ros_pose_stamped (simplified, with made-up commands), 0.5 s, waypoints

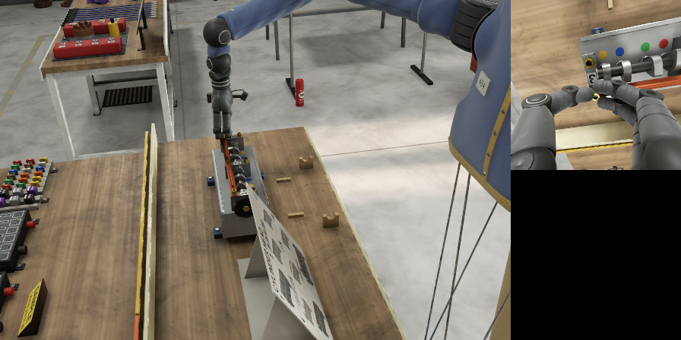R 732 -618 175, 0 0 -100, 27 96 0, 1, tips 0 -14 159, 15 5 157, -15 13 161. Base. Camera 873 1090 1081, -12 -84 -52, -98 17 -5
pose: {position: {x: 0.7319, y: -0.6175, z: 0.1748}, orientation: {x: 0.134, y: 0.991, z: -0.001, w: 0.001}}
gripper: {position: 0.0007}
thumb: {thumb_x: 0.0000, thumb_y: -0.0142, thumb_z: 0.1589}
index: {index_x: 0.0152, index_y: 0.0047, index_z: 0.1572}
middle: {middle_x: -0.0152, middle_y: 0.0134, middle_z: 0.1613}
base: {forward: 0.0000, left: 0.0000, turn_left: 0.000}

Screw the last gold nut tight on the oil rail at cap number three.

pose: {position: {x: 0.7373, y: -0.6123, z: 0.1745}, orientation: {x: 0.486, y: 0.874, z: -0.002, w: 0.000}}
gripper: {position: 0.0001}
thumb: {thumb_x: 0.0000, thumb_y: -0.0062, thumb_z: 0.1548}
middle: {middle_x: -0.0152, middle_y: 0.0024, middle_z: 0.1563}
